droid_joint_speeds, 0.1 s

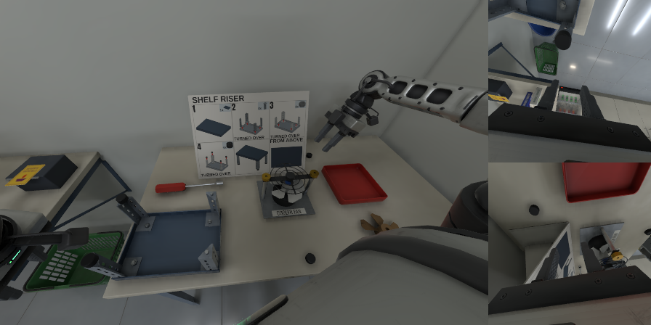R joints 70 86 -78 82 -65 79 95, 393 -474 139, 10 41 -91, -97 24 0, 42. L joints 107 57 -113 139 77 -99 148, 322 271 174, 16 39 -91, -93 37 0, 42. Torso joints 484. Base. Head -26 46. Camera 112 -35 499, 63 -30 -72, -44 -90 0

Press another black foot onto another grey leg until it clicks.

[0.22, -0.64, -0.49, -1.22, 0.14, -0.01, -0.66, 0.61, -0.02, 0.00, -0.01, 0.00, -0.03, 0.01, 0.00, 0.62, 0.006, 0.000, 0.000, 0.00, 0.00, 0.00]
